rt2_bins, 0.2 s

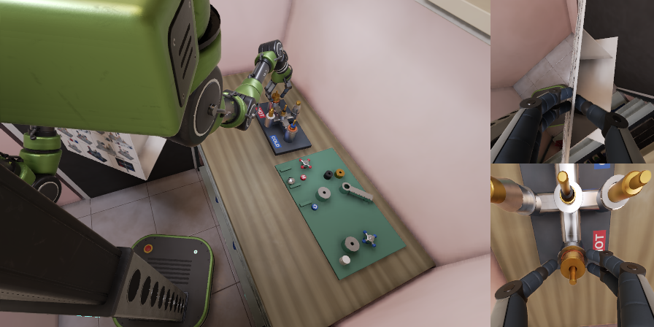R 698 -483 963, 0 0 -100, -39 92 0, 42, tips 0 -30 145, 12 28 146, -12 29 147. L 406 223 1072, -4 29 -96, 94 -32 -13, 0, tips 0 7 144, 12 -6 146, -12 -7 146. Base. Camera -175 -321 1671, 56 -4 -82, 5 -100 8

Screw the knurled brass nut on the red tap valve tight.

0 128 128 135 128 128 128 168 128 128 128 128 128 128 128 128 128 128 128 128 128 128 128 255 128 128 128 128 128 128 128 128 128 128 128 128
